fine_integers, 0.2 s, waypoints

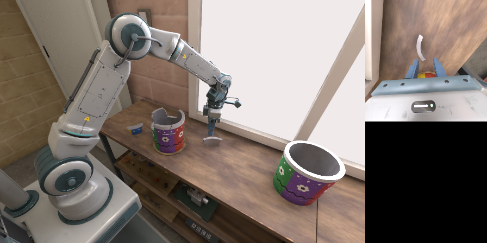R 555 -179 104, -13 2 -99, -85 -52 10, 38. Camera 35 -432 579, 63 50 -60, 61 -80 -2
55473,-17922,10374,26929,-15220,-1856,3780

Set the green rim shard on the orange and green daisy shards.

57314,-18205,7666,26972,-14954,-1764,3780
